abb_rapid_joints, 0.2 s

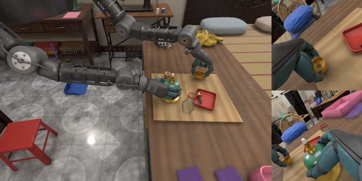R joints 43 -13 -59 43 21 -11 83, 611 272 82, 5 89 -45, 100 -5 0, 73, tips 16 1 124, 20 90 125, 4 90 125, -12 84 122. L joints 26 20 6 70 1 -65 24, 639 493 42, 0 0 -100, -83 -56 0, 41, tips 15 -18 124, 24 -75 125, 6 -74 125, -10 -40 63. Torso joints 373. Base. Camera 870 -175 541, -53 47 -70, 68 73 -2
T_ROB_R: MoveAbsJ [42.6,-13.3,-59.0,43.0,20.9,-10.5,82.5], vmax, fine, tool0;
T_ROB_R: g_MoveTo 73.4;
T_ROB_R: Set_thumb [15.6,1.5,124.1];
T_ROB_R: Set_index [20.4,90.0,125.4];
T_ROB_R: Set_middle [4.3,89.8,125.4];
T_ROB_R: Set_ring [-12.3,84.3,121.6];
T_ROB_L: MoveAbsJ [26.4,20.2,6.1,70.4,0.8,-65.1,24.1], vmax, fine, tool0;
T_ROB_L: g_MoveTo 41.2;
T_ROB_L: Set_thumb [14.8,-18.0,123.9];
T_ROB_L: Set_index [23.7,-74.5,125.3];
T_ROB_L: Set_middle [6.5,-73.9,124.9];
T_ROB_L: Set_ring [-9.9,-40.1,63.0];
Set_torso [373.1];
Set_base [0.0,0.0,0.0];

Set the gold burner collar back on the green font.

T_ROB_R: MoveAbsJ [42.8,-13.2,-59.3,43.1,21.5,-10.9,82.6], vmax, fine, tool0;
T_ROB_R: g_MoveTo 58.4;
T_ROB_R: Set_thumb [17.6,17.5,124.1];
T_ROB_R: Set_index [20.4,80.0,125.4];
T_ROB_R: Set_middle [4.3,83.8,124.4];
T_ROB_R: Set_ring [-12.3,84.1,121.6];
T_ROB_L: MoveAbsJ [27.3,17.7,5.9,73.4,-6.4,-71.1,32.7], vmax, fine, tool0;
T_ROB_L: g_MoveTo 26.6;
T_ROB_L: Set_thumb [15.7,-33.0,121.2];
T_ROB_L: Set_index [22.8,-66.4,124.2];
T_ROB_L: Set_middle [5.6,-66.0,122.9];
T_ROB_L: Set_ring [-9.9,-40.1,60.7];
